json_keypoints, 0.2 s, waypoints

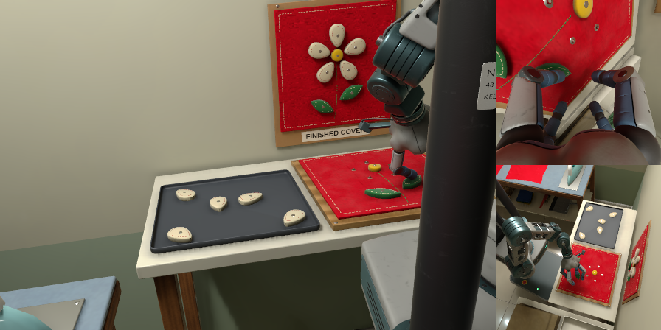R 457 -16 62, 43 -45 -78, 16 -82 55, 70, tips 0 -45 158, 44 0 158, 0 45 157, -45 0 157. Camera -361 307 409, 92 8 -38, 5 -100 -8
{"arm": {"points": [405.4, 38.1, 156.1, 449.7, 21.3, 37.0, 464.1, -52.5, 87.0], "thumb": [0.0, -44.7, 157.7], "index": [44.3, 0.0, 157.6], "middle": [0.0, 44.6, 157.4], "ring": [-45.0, 0.0, 157.3]}}

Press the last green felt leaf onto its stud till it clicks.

{"arm": {"points": [404.5, 38.4, 139.7, 449.6, 23.4, 20.5, 463.7, -51.6, 70.0], "thumb": [0.0, -44.6, 157.8], "index": [44.6, 0.0, 157.6], "middle": [0.0, 44.9, 157.5], "ring": [-44.7, 0.0, 157.3]}}
